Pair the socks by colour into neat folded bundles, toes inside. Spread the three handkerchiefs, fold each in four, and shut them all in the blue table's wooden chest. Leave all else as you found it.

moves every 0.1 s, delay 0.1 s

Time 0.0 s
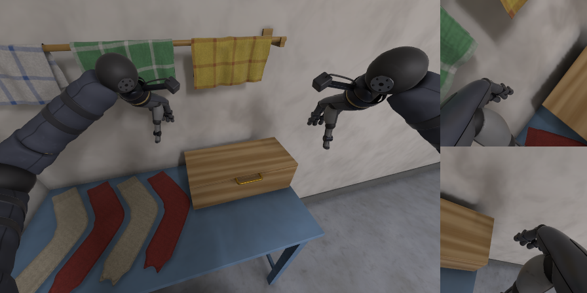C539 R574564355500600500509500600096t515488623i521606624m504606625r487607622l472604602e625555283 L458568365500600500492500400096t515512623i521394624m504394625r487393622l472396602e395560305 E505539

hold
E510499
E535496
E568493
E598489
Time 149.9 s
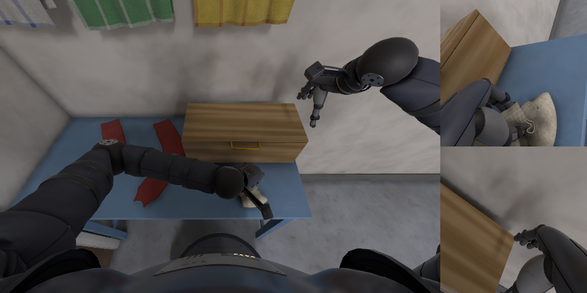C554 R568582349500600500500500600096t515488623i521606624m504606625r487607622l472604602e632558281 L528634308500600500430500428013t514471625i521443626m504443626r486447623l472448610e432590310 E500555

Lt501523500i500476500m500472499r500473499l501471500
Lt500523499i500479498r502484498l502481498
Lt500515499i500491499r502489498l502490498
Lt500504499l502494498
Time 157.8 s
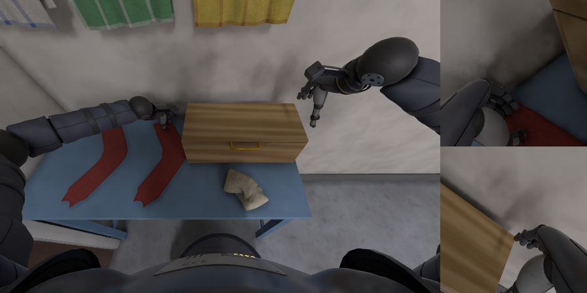C554 R568582349500600500500500600096t515488623i521606624m504606625r487607622l472604602e632558281 L443637382500600500501500400032t515476624i521430625m504429625r488429621l472428609e391566299 E500555

L500503500
hold
Lm500500501
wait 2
Lt500496500i500505500m500505500r500505500l500505500
hold
Lt500496500i500505500m500505500r500505500l500505500
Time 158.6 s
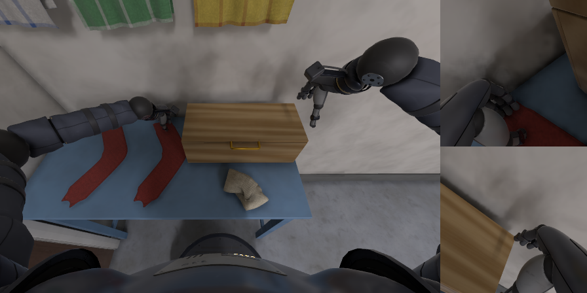C554 R568582349500600500500500600096t515488623i521606624m504606625r487607622l472604602e632558281 L443637382500600501501501400026t515475624i521433625m504433625r488433621l472431609e391566299 E500555

Lt500496500i500505500m500505500r500505500l500506500
Lt500496500i500505500m500505500r500505500
Lt500496500i500505500m500505500r500505500l500506500
Lt500496500i500505500m500505500r500505500l500506500
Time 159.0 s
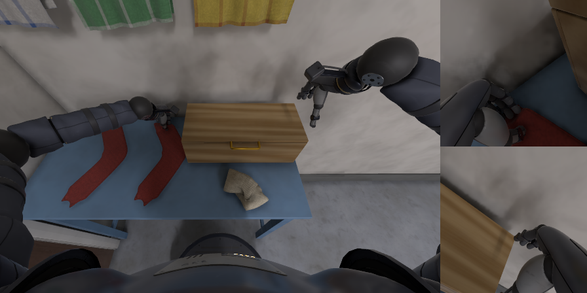C554 R568582350500600500500500600096t515488623i521606624m504606625r487607622l472604602e632558281 L443637382500600501501501400017t515471624i521439626m504439625r488438622l472438609e391566299 E500555

Lt500495500i500505500m500505500r500505500l500506500
L499504499t500495500i500506500m500505500r500505500l501506500
Lt500495500i500506500m500505500r500505500l501506500
Lt500495500i500506500m500505500r500505500l500506500
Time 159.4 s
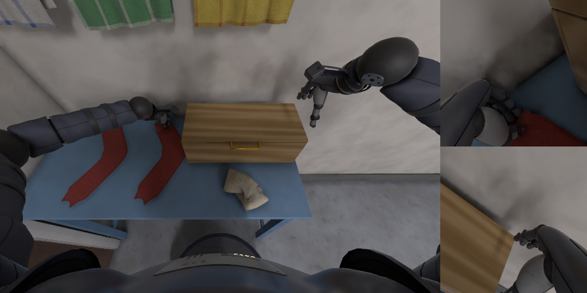C554 R568582350500600500500500600096t515488623i521606624m504606625r487607622l472604602e632558281 L443637382500600501501501400006t515467625i521445626m504445625r488445622l473445610e391566299 E500555

Lt500494500i500506499m500505500r500505500l500506500
L500503499t500494500i500506499m500505500r500505500
Lt501493500i500505499m500505500r500505500
L499504500t501492500
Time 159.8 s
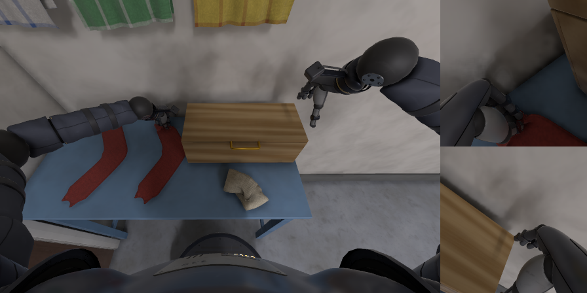C554 R568582350500600500500500600096t515488623i521606624m504606625r487607622l472604602e632558281 L443636382500600501501501400000t514464626i522450626m504450626r488451622l472451610e391566299 E500555

L499504500t502483494i499509497m500504498
Lt504468486i498516493m501509495
Lt506457477i496522489m501512493
L499503500t506458478i497522489
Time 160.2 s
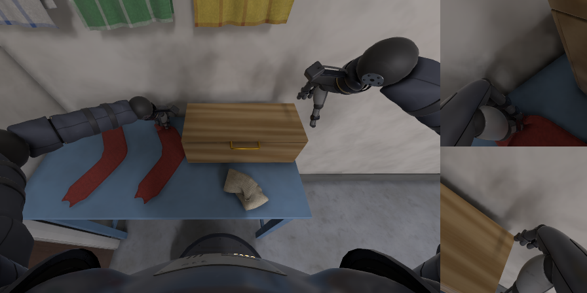C554 R568582350500600500500500600096t515488623i521606624m504606625r487607622l472604602e632558281 L443636382500600500501500400000t514462626i520450625m505452626r488453622l472451610e391566299 E500555

hold
hold
E502499
E519496
E548490
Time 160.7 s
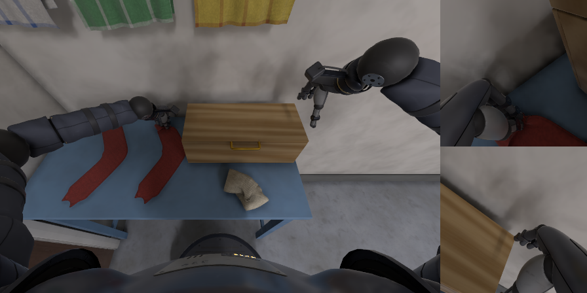C554 R570582348500600500502500600096t515488623i521606624m504606625r487607622l472604602e633558278 L446636383500600500499500400000t515462626i522450625m506451626r488453622l472451610e392566301 E501555

E580484
E602480
E606479
E590482
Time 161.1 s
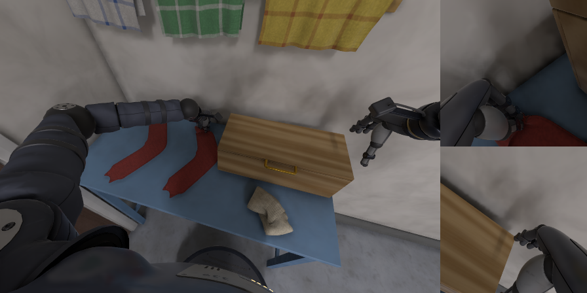C550 R607584313500600500539500592096t515488623i521606624m504606625r487607622l472604602e639559225 L505638393500600500461500408000t515462626i522450625m506451626r488453622l472451610e425567337 E523550

E558488
hold
hold
hold
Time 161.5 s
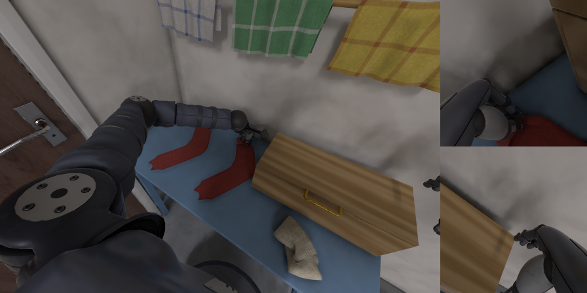C547 R621584291500600500557500582096t515488623i521606624m504606625r487607622l472604602e634560198 L536638389500600500444500417000t515462626i522450625m506451626r488453622l472451610e447568350 E535548

hold
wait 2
L500495500
L499488498
L498481497
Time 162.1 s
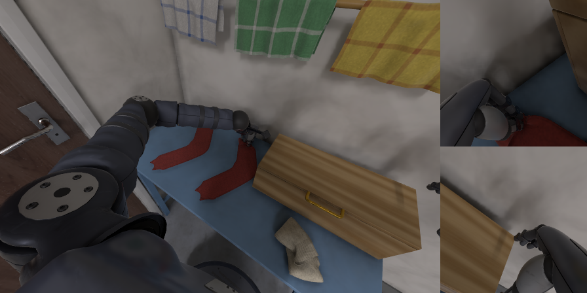C547 R621584290500600500557500582096t515488623i521606624m504606625r487607622l472604602e634560197 L537637388500600500444500417000t515462626i522450625m506451626r488453622l472451610e446567350 E535548

L496477495
L495476493500500501500
L494477491
L493479489
